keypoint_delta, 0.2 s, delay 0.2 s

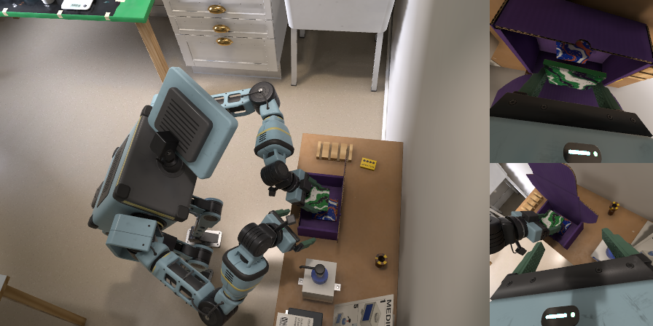R -12 1341 503, 57 71 42, 60 -1 -80, 110. L 52 1504 667, 63 77 -12, 20 -1 98, 84. Base. Camera 1615, -11 87 48, 99 13 0

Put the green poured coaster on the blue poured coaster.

R500500500 L506510498498501493502501509 B500500500
